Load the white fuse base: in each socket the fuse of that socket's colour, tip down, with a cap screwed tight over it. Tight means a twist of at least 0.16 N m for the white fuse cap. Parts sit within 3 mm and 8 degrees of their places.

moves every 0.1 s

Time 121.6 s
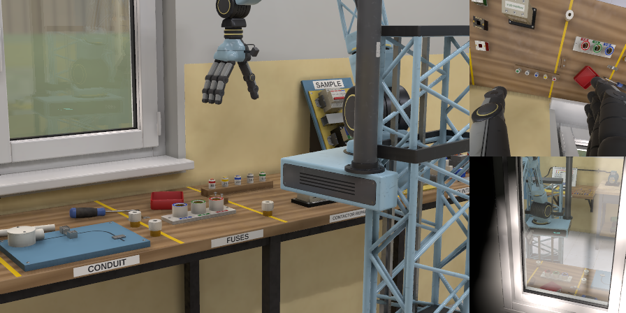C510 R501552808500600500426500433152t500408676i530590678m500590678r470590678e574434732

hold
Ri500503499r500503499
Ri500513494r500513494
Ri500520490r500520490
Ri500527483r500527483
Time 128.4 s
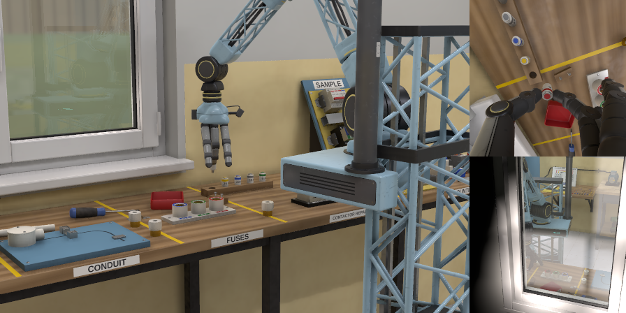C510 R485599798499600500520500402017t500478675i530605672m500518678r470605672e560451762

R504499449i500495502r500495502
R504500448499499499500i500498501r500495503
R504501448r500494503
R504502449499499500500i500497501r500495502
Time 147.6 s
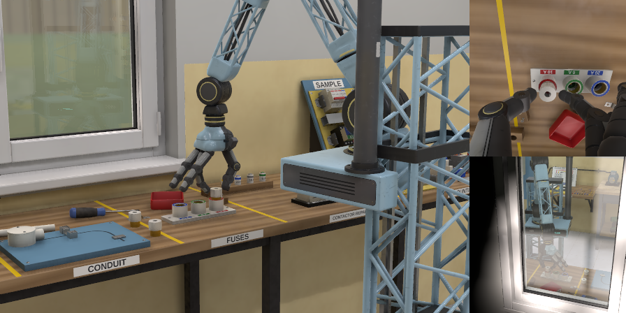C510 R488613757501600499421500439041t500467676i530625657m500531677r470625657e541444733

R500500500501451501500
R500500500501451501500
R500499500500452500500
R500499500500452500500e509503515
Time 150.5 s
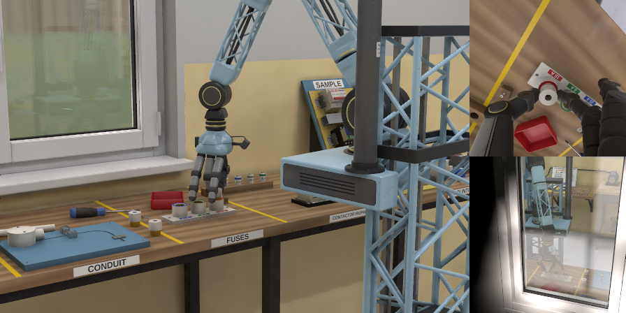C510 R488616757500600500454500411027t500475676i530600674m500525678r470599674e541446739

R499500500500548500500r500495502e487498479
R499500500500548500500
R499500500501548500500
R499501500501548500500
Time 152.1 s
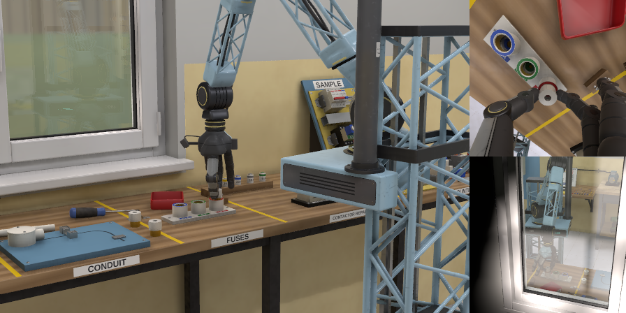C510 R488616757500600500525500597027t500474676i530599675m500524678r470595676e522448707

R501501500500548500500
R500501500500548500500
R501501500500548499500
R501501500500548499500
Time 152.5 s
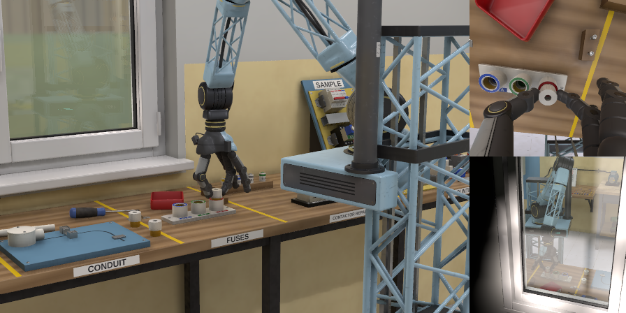C510 R488616757500600500583500555027t500474676i530599675m500524678r470595676e517451699

R500501500500548500500
R501501500501548500500e485512476
R501501500500548500500
R500501500500548500500
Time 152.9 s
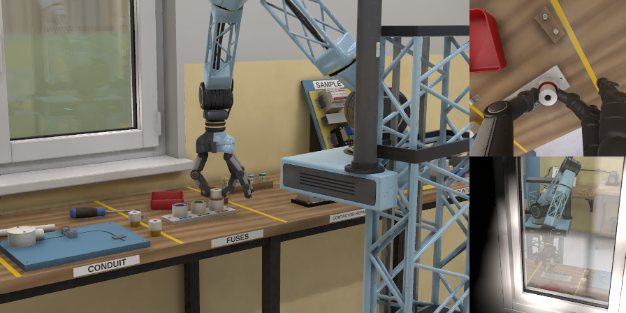C510 R488616757500600500599500486027t500474676i530599675m500524678r470595676e511456689

R500501500500544500500
R500500500500536499500
R500501500500527499500t500508498m500489497e490511484
R500501500500519500500t500501500m500499500
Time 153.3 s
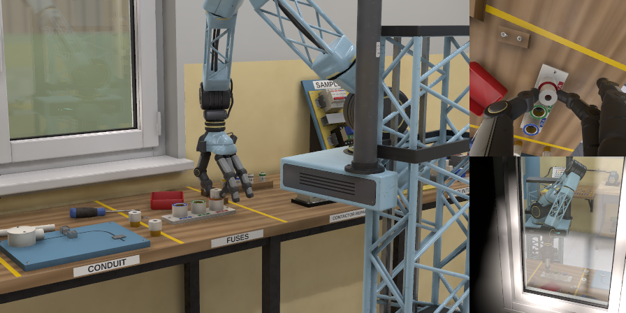C510 R488616757500600500576500435027t500474676i530599675m500525678r470595676e506461681

R500500499501511500500t500499500m500500499
Rt500499500m500500499
Rt500499500m500500499
Rt500499500m500501500
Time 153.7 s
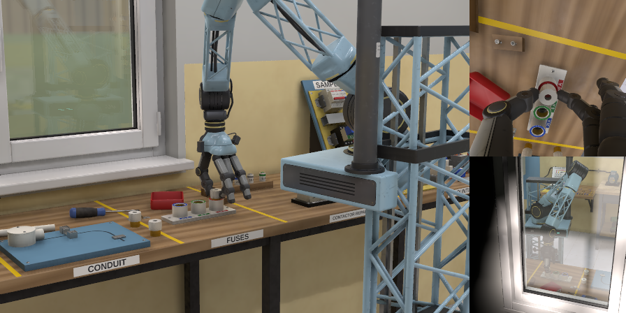C510 R488616757500600501569500428031t500472676i530599675m500527678r470595676e505462679

Rt500495499i500502499m500504500r500502499
Rt500493500i500513492m500506501r500515492
Ri500519488m500504500r500517491
Rt500497500i500518487r500516490
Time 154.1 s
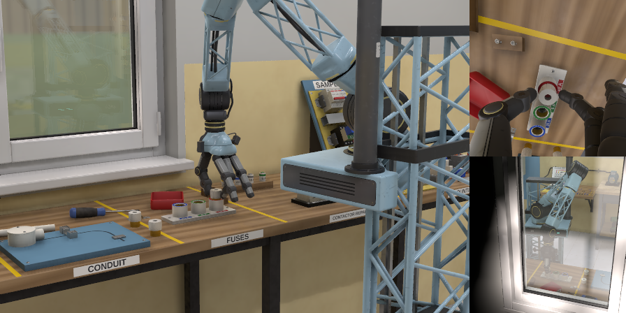C510 R488616757500600501570500428042t500466676i530614666m500532678r470609669e505462679

R501499501499494500500t500499500i500511491r500515489
R500497501499482500500i500507494r500513490
R500495500500469500500i500505496
R501494500500458500500
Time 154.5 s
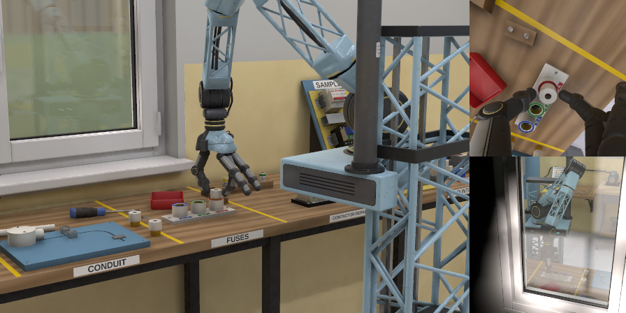C510 R488615757500600500590500456042t500466676i530624658m500532678r470623658e508459683

R500495500500453500500i500501499r500502498e516484519
R500496501500452501500e516485519
R500497499499451500500i500501499
R500498500499451500500i500501499
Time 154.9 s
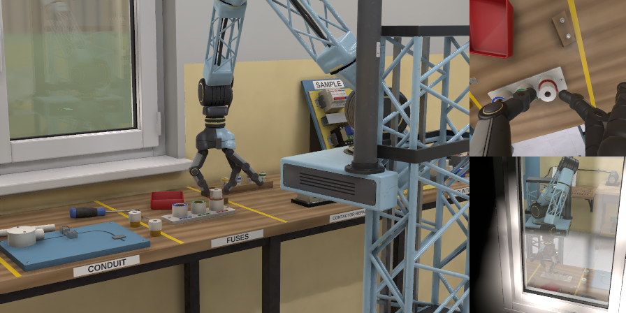C510 R488613757500600500596500528042t500466676i530624657m500532678r470624657e515453691

R500500500500451500500
R501500500500451500500
R500499500499452500500
R500500501499452500500
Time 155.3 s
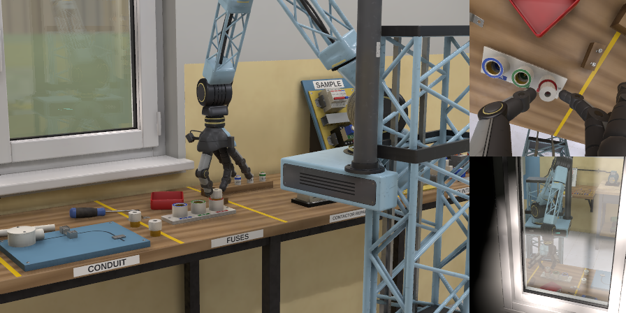C510 R488613757501600500553500585042t500466676i530625657m500532678r470625657e521448701

R500500500500451501500
R501500499500451501500
R501499500499452500500
R500499501499452500500
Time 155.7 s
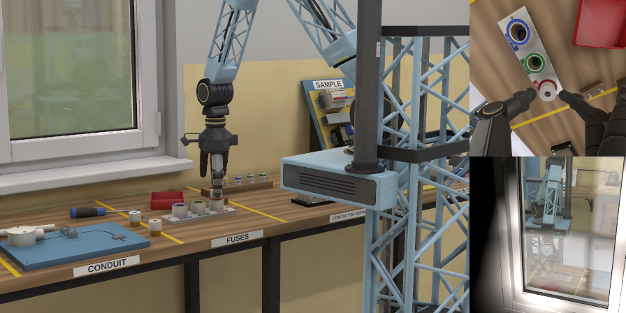C510 R488613757500600500481500598042t500466676i530625657m500532678r470625657e527446710

R500500500499452500500
R500500500500451500500e509498515
R500500500500451500500
R500500500499452500500
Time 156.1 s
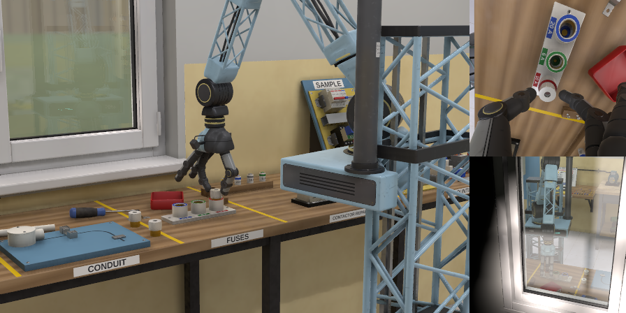C510 R488614757500600501420500559042t500466676i530625657m500532678r470625657e531445717

R501500501499452500500
R501500501500451500500
R500500499500451500500
R500499500499452500500
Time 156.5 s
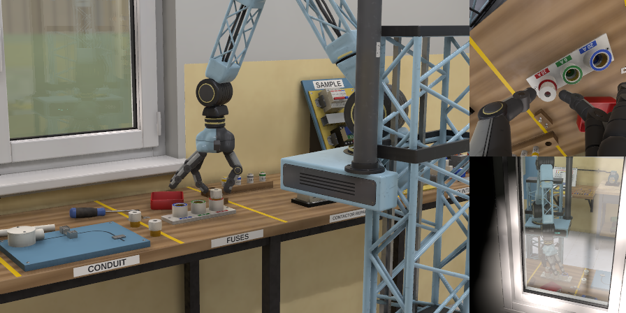C510 R488614756500600501401500489042t500466676i530625657m500532678r470625657e535444725

R500499501499452500500
R500500500499452500500
R500500499500452500500
R500500500500451500500e509501515
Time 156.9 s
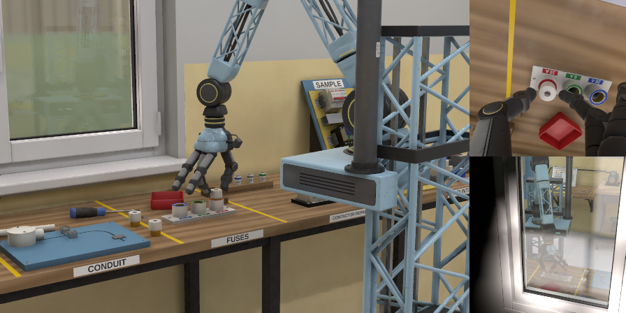C510 R488613757500600501433501425042t500466676i530625657m500532678r470625657e540444733

R501500501499451500500
R500500501499452500500
R500500500499452501500
R500500500500452501500
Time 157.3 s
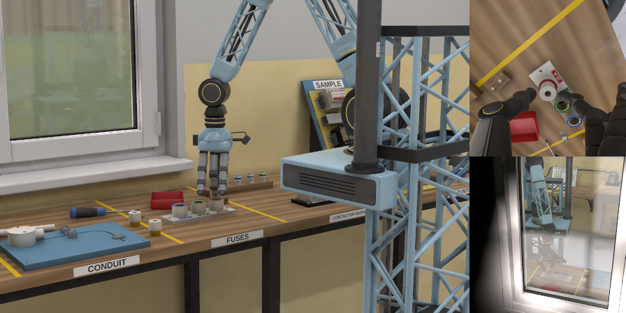C510 R488613757500600500501500400042t500466676i530625657m500532678r470625657e545445741

R500501500500452500500e509503516
R500502500500451500500
R500503500500451500500
R500504501499452500500
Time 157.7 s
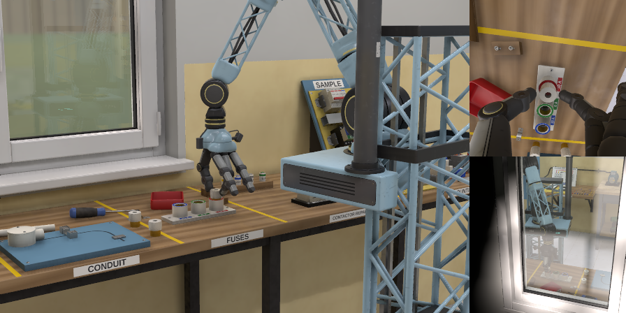C510 R488614757500600501568500427042t500466676i530625657m500532678r470625657e549447748

R500505500499456500500t500503500m500497500
R500506500500464500500t500505500m500496500
R500504500500476501500m500496500
R500502500500489500500t500505500m500496500
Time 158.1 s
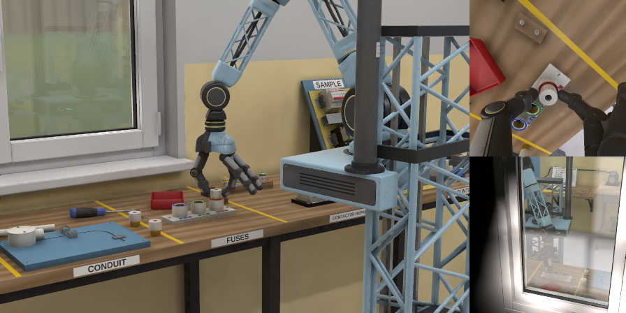C510 R488616757500600500594500466034t500470676i530625657m500528678r470625657e551451757

Rt500505500m500496500e498499497
Rt500505500m500496500
Rt500501500m500501500
Rt500507498i500497503m500488496r500497503
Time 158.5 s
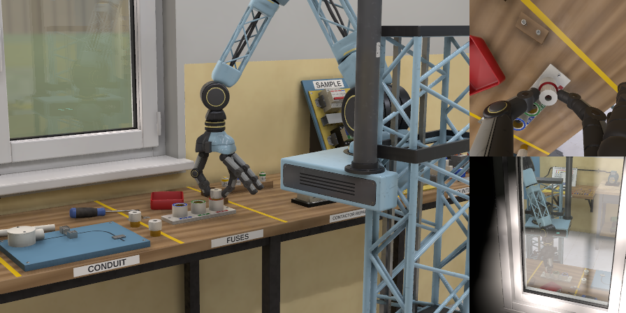C510 R488616757500600500594500467030t500473676i530625657m500527678r470625657e551451756

R500500500500507500500t500515495i500493506m500476491r500494505
R500500499500519500500t500521492i500493506m500467486r500493506
R500500500500531500500t500520492i500492506r500492506
R500500500500541500500t500521491i500492506m500467486r500492506
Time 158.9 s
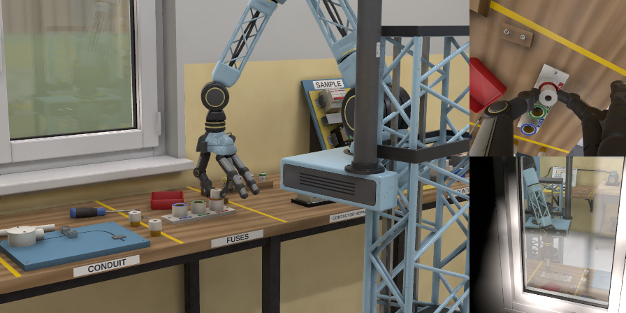C510 R488617757500600500578500437026t500475675i530616664m500525677r470616664e549450753

R500499499500547500500t500521492i500492506r500492506
R500499499500548500500i500492505r500492505
R500500500501548500500i500492505r500492505
R499500500501548500500i500492505r500492505
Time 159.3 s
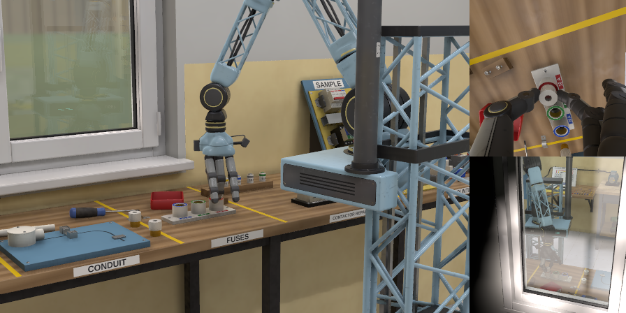C510 R488617757500600500516500401026t500475675i530606671m500525677r470606670e544447745

R499500499500548500500i500492505r500492505
R499500500500548500500i500494503r500492504
R499500500500548500500
R499500500501548500500r500495502e486497479
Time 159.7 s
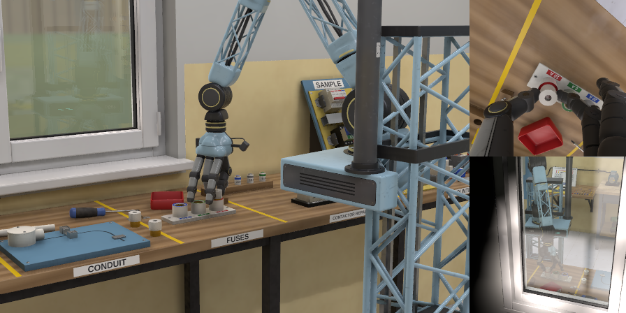C510 R488617757500600500446500416026t500475675i530599675m500524677r470597675e540446738

R499500500501548500500i500497501
R499500500500548499500
R499500501500548500500i500496501r500498501
R499500501500548500500
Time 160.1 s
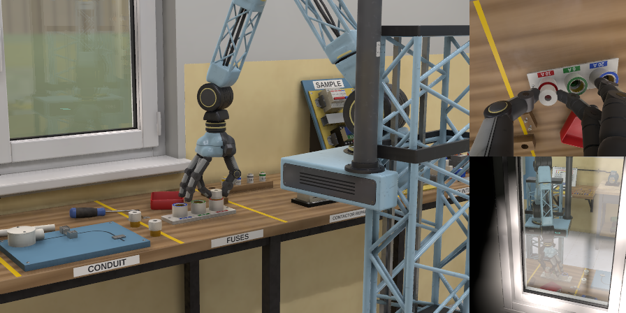C510 R488617756500600500404500473026t500475676i530595676m500524677r470595676e535446730

R499500501501548500500
R499500501501548499500
R499500501500548500500e487502479
R500500501500548500500
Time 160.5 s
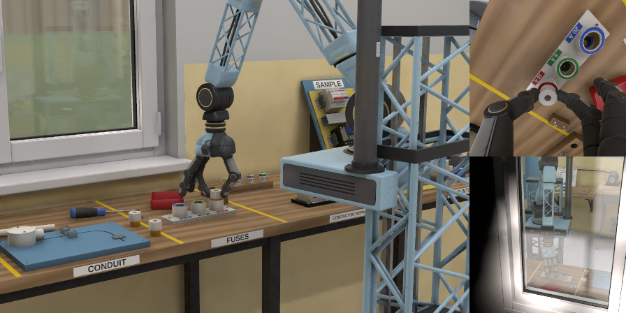C510 R488617756499600500410500544026t500474676i530594676m500524677r470594676e530446722

R500500501500548500500
R500500501500548499500
R500500501501548499500
R500500501501548499500
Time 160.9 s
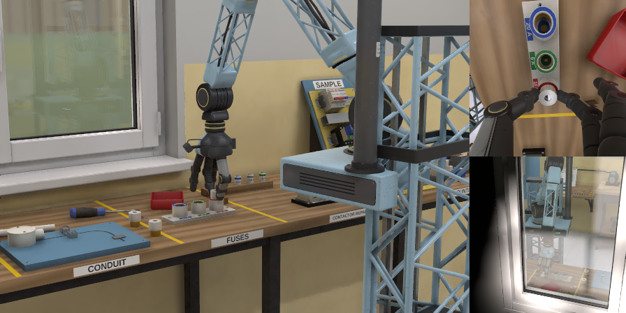C510 R488617756500600500462500593026t500474676i530594676m500524677r470594676e525447714

R501500501500548500500
R501500501500548500500
R501500500501548500500
R501500500501548499500
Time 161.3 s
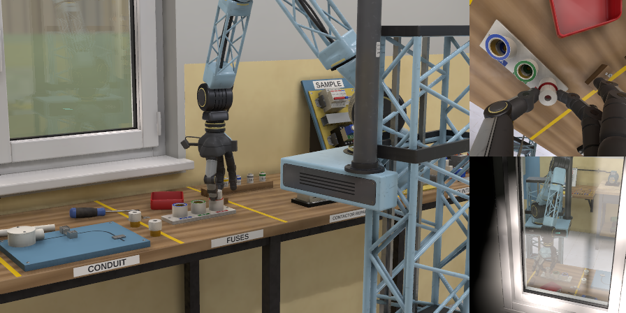C510 R488617757500600500534500594026t500474676i530594676m500524677r470594676e520449706

R501500500500548500500
R501501500500548500500
R501500500500548500500e485511476
R501500500500549499500
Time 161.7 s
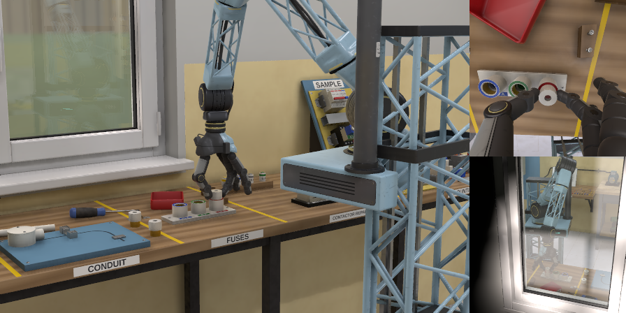C510 R488617757500600500588500548026t500474676i530594676m500524677r470594676e515453697

R501500500500549499500
R501500500501548500500
R501500499500549500500
R501500496500549500500
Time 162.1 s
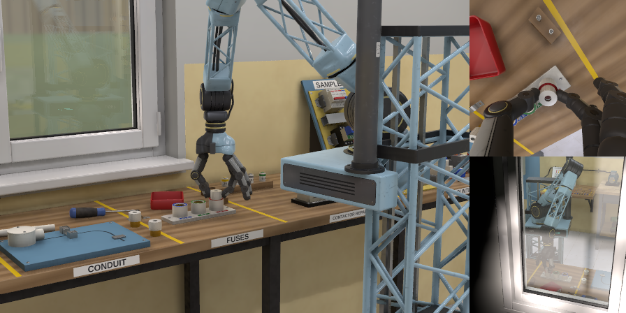C510 R488617757500600500598500478027t500474676i530594676m500524677r470594676e509458687

R500501498500545499500
R500501498500537500500e487515480
R499500497500528500500t500511496m500483494
R499500498500521500500t500499500m500499500
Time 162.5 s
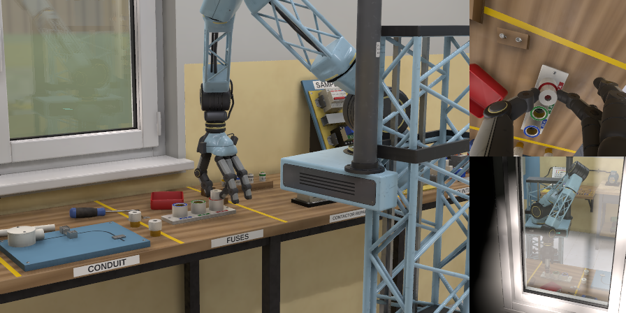C510 R488617757500600501575500434028t500474676i530594676m500525678r470594676e504463679

R500501499500513500500m500501500
R500501499500506500500
Rt500500499
Rt500499500i500502499m500500499r500502499
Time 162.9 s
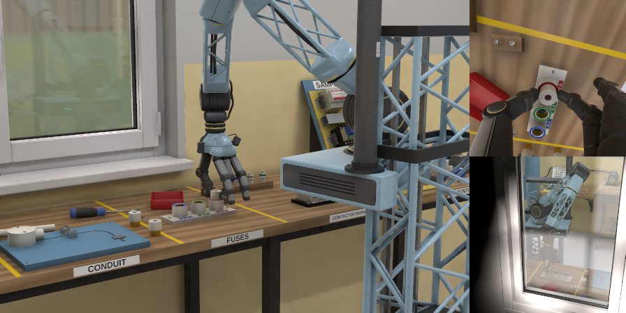C510 R488617757500600501569500428032t500472676i530594676m500527678r470594676e503465677

R500500500t500495500i500504498m500504500r500504498
Rt500493500i500514493m500506500r500516492
Ri500522488r500517491
Rt500497500i500520488m500502500r500516490
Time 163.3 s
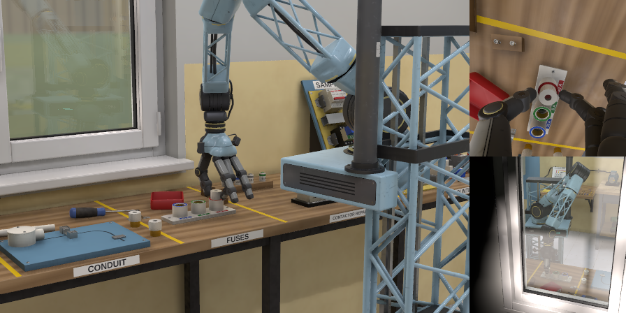C510 R488617757500600500569500428043t500466676i530612667m500532678r470610668e503465677

R500494500t500501500i500514490m500499500r500513490
R500485500i500508493r500512491
R502476506500496500500i500506495r500508493
R505471517500490500500r500505496
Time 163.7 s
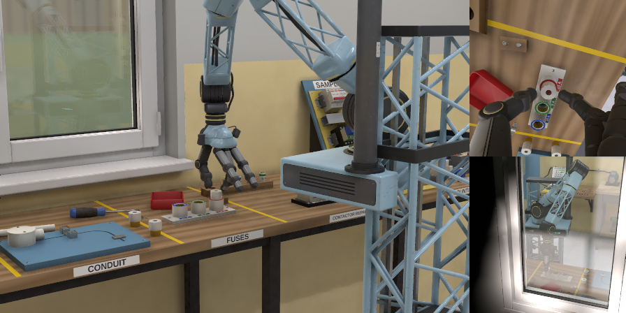C510 R488610758500600501573501431041t500467676i530624658m500531678r470623658e506461676

R506476526500481500500
R507488529499471500500
R506497529500464500500
R507500528500462500500
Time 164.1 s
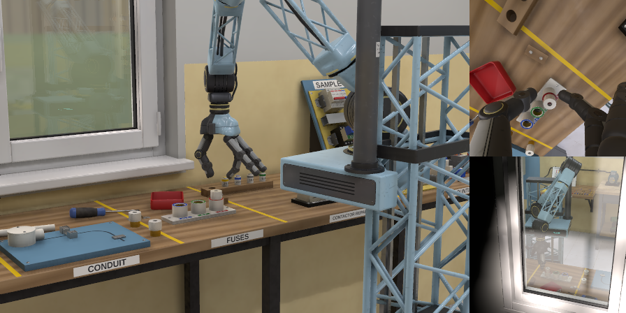C510 R491605771500600500595500470040t500467676i530625657m500531678r470625657e512455688

R506500526500461500500
R506500526500461500500e507495531
R506500526500462500500
R506499526500462500500
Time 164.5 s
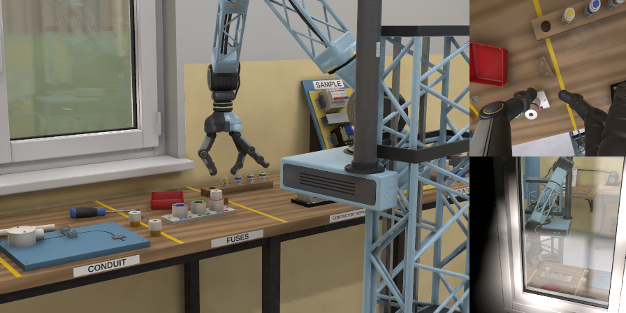C510 R494605782500600500596500528040t500467676i530625657m500531678r470625657e515453703

R507500527500461500500
R507500527500461501500
R506500526500462501500
R506499526500462500500
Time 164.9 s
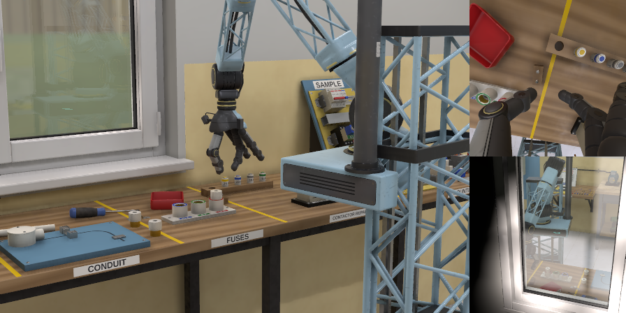C510 R496605794500600500564500577040t500467676i530625657m500531678r470625657e520451717

R507499526500462500500
R506500526500462501500e511500526
R507500526500461501500
R506500526500461500500
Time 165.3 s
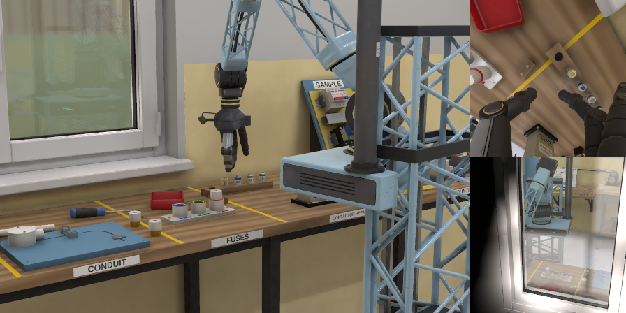C510 R499605805500600500511500599040t500467676i530625657m500531678r470625657e525451729

R506500527500462500500
R506501527500462500500
R508503530500465500500
R509505535500472501500
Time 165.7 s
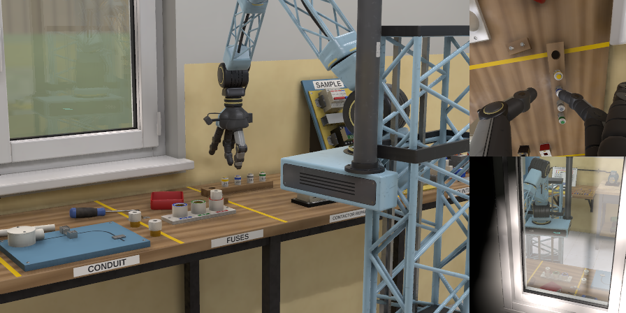C510 R502606818501600500458500591040t500467676i530625657m500531678r470625657e530453741

R508508532500481501500
R505510521
R502508510
R501504504
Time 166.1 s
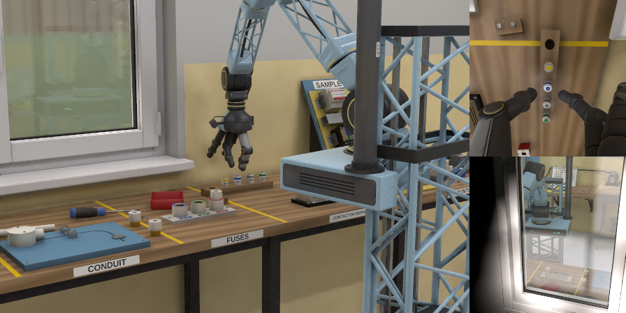C510 R504609826500600500448500585040t500467676i530625657m500531678r470625657e531457750

R501502502
hold
hold
hold
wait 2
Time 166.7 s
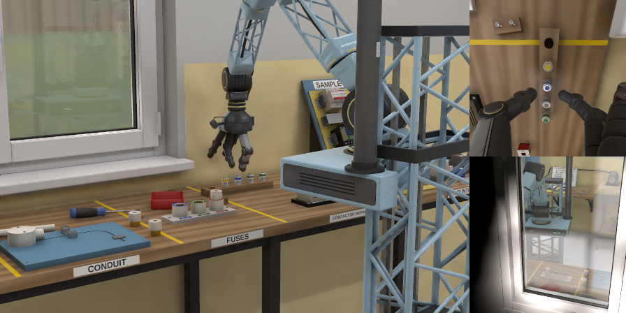C510 R504610826500600500448500585040t500467676i530625657m500531678r470625657e531457750

R502507500t500503500m500497500
R503513500t500501500m500498500
R502517501t500504499i500498501m500494499r500498502
R501517500t500502500i500500499m500498500r500500499
